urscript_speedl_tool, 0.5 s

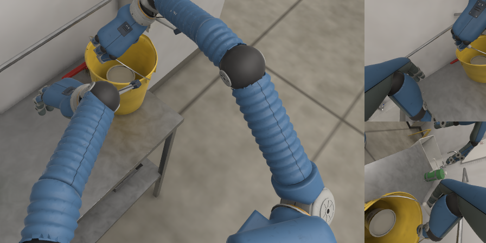R -90 1121 1015, -29 82 49, -64 22 -74, 33, tips 27 34 198, 27 116 200, 11 70 119, -19 64 107. L -161 1071 672, 0 100 0, 78 0 -63, 154, tips 26 17 196, 37 -167 199, 7 -168 200, -22 -169 194. Camera 1480, 13 83 54, 99 -15 0

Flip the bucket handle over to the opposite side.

speedl(in_tool([0.000, -0.148, -0.003, -0.47, -0.15, 0.34]), a=5) # right
rq_move(200) # right
set_thumb([0.000, 0.000, 0.000]) # right
set_index([-0.001, -0.002, 0.000]) # right
set_middle([0.000, 0.000, 0.000]) # right
set_ring([0.000, 0.000, 0.000]) # right
speedl(in_tool([0.002, -0.008, 0.009, 0.00, 0.06, 0.00]), a=5) # left
rq_move(0) # left
set_thumb([0.000, 0.000, 0.000]) # left
set_index([0.000, 0.000, 0.000]) # left
set_middle([0.000, 0.000, 0.000]) # left
set_ring([0.000, 0.000, 0.000]) # left
